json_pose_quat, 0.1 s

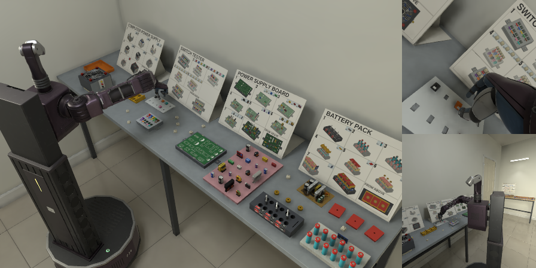R 632 -188 48, 0 0 -100, 94 -34 0, 13, tips 13 21 105, 13 57 105, 5 37 63, -8 34 55, -18 33 50. Base. Camera -810 -1262 1210, 67 39 -64, 46 -89 -6
{"arm": {"position": [0.632, -0.188, 0.048], "rotation": [0.000, 0.819, 0.574, 0.001], "gripper": 0.013, "thumb": [0.013, 0.021, 0.105], "index": [0.013, 0.057, 0.105], "middle": [0.005, 0.037, 0.063], "ring": [-0.008, 0.034, 0.055], "little": [-0.018, 0.033, 0.050]}, "base": [0.000, 0.000, 0.000]}

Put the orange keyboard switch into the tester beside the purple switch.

{"arm": {"position": [0.632, -0.188, 0.042], "gripper": 0.014, "thumb": [0.013, 0.022, 0.105], "ring": [-0.008, 0.034, 0.054]}}
